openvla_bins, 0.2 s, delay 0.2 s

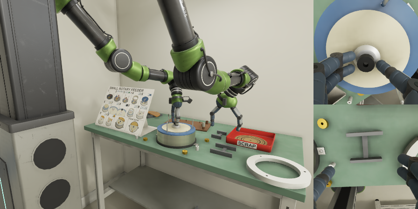R 318 96 871, 1 98 20, 84 10 -54, 100, tips 0 -59 146, 12 58 147, -12 58 147. L 106 92 1024, 0 96 27, 7 27 -96, 33, tips 0 25 146, 12 -24 147, -12 -24 146. Base. Camera 409, -1 -98 -20

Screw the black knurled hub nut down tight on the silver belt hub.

128 128 128 128 128 128 203 128 128 128 128 128 128 128 128 128 128 128 128 127 45 111 65 128 128 128 128 128 128 128 128 128 128 128 128
